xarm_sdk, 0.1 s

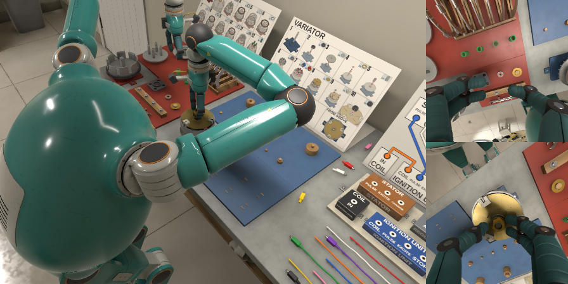R 336 -6 991, -1 0 -100, 45 89 0, 27, tips 0 -22 146, 12 22 147, -12 22 147. L 418 244 1030, 0 0 -100, -31 -95 0, 32, tips 0 25 130, 12 -24 131, -12 -24 131. Base. Camera -118 -645 1644, 44 55 -71, 80 -60 4
right.set_servo_cartesian([335.9, -5.6, 991.5, -179.7, -0.2, 153.1])
right.set_gripper_position(183)
right.move_thumb(0.0, -22.5, 145.6)
right.move_index(11.5, 21.6, 146.8)
right.move_middle(-11.5, 22.0, 146.8)
left.set_servo_cartesian([417.7, 243.8, 1029.6, 179.9, -0.2, -18.3])
left.set_gripper_position(214)
left.move_thumb(0.0, 24.9, 129.7)
left.move_index(11.5, -23.6, 130.6)
left.move_middle(-11.5, -24.1, 130.6)
base.move(0.0, 0.0, 0.0)

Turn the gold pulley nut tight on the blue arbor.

right.set_servo_cartesian([335.0, -3.0, 991.5, -179.7, -0.2, 153.0])
right.set_gripper_position(113)
right.move_thumb(0.0, -17.6, 145.6)
right.move_index(11.5, 16.1, 146.9)
right.move_middle(-11.5, 17.0, 146.8)
left.set_servo_cartesian([417.6, 243.8, 1029.5, 179.8, -0.1, -18.3])
left.move_thumb(0.0, 25.3, 129.8)
left.move_index(11.5, -23.7, 130.6)
left.move_middle(-11.5, -23.6, 130.5)
base.move(-0.1, 0.1, 0.0)
